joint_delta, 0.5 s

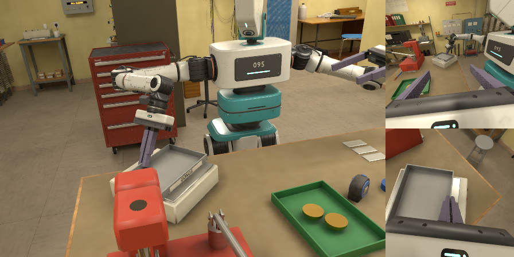R joints 101 88 -93 117 -116 88 74, 442 -515 957, 36 -37 -86, -72 -70 0, 4. L joints 58 54 -22 90 -44 90 -46, 441 189 1169, -6 -96 -26, -100 4 6, 128. Torso joints 314. Camera 1331 -508 1475, -89 16 -42, 21 98 -7

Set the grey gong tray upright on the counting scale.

R504500506503508510499524
